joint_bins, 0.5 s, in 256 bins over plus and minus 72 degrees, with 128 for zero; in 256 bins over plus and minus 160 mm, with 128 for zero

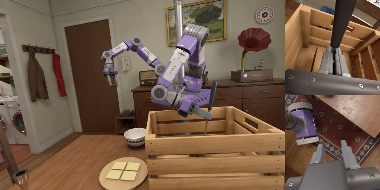R joints 36 21 31 99 -10 64 -92, 440 -234 333, 0 37 -93, 100 0 0, 40. L joints 29 46 11 102 -70 95 -3, 303 447 206, -64 61 -47, 62 77 15, 8. Torso joints 264. Camera 826 800 418, -51 -84 -17, -84 53 -9

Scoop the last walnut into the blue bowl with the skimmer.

128 128 128 128 128 128 128 109 123 133 129 120 131 133 127 0 128
